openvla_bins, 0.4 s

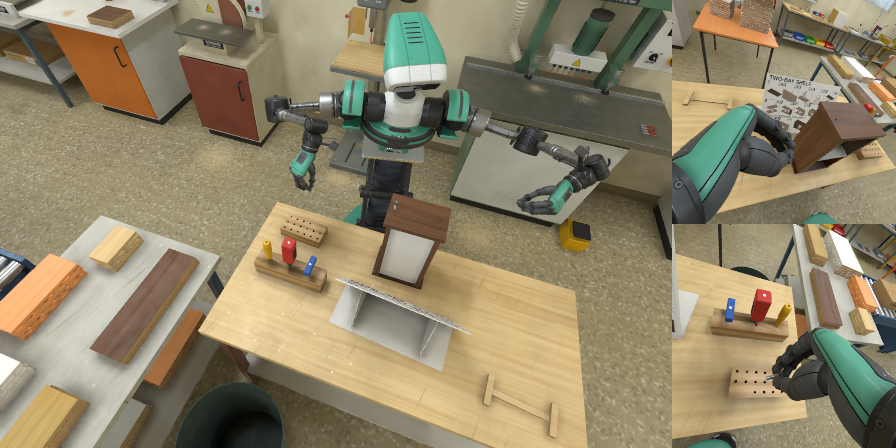R -98 -138 1244, 17 61 77, -71 62 -33, 1, tips 15 38 125, 24 53 126, 6 55 126, -10 41 60, -22 40 55. L 588 -68 1075, -76 11 64, 29 -82 50, 0, tips 16 -42 123, 23 -53 125, 6 -51 125, -10 -41 60, -22 -41 55. Base. Camera 1209, 3 -60 -80

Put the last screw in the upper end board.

142 91 85 123 136 106 1 128 128 128 128 128 128 128 128 128 128 128 128 128 128 128 128 128 128 128 128 128 0 128 128 128 128 128 128 128 128 128 128 128 128 128 128 128 128 128 128
